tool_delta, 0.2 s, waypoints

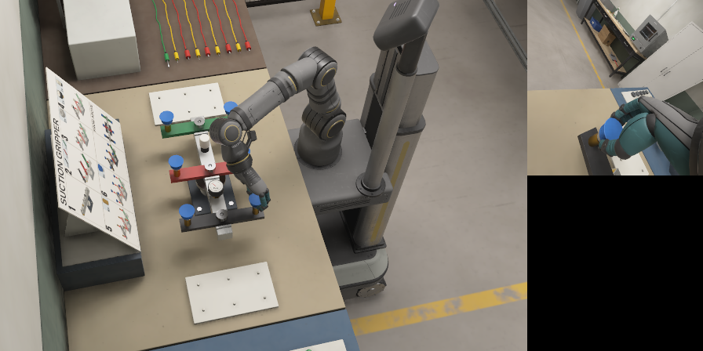R 51 1515 967, 2 100 -2, 65 -3 -76, 23, tips 13 20 104, 20 56 106, 5 56 106. Base. Camera 2491, 4 82 57, 100 -5 0

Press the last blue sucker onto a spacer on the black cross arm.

R500499505500500500485t502524493i498488496m499489496 B500500500
